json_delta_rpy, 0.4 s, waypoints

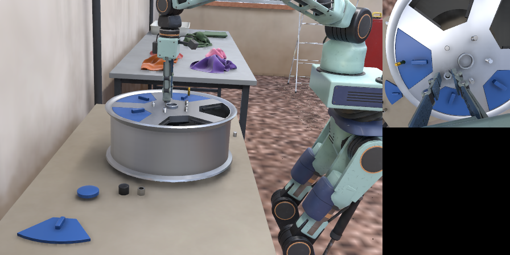R 579 20 211, 0 -2 -100, 3 100 -2, 30. Base. Camera 432 1375 567, 4 -94 -33, -100 -6 5

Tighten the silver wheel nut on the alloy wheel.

{"arm": {"position": {"x": -0.5, "y": -0.8, "z": 1.3}, "rotation": {"roll": 0.4, "pitch": 0.2, "yaw": 28.3}}}
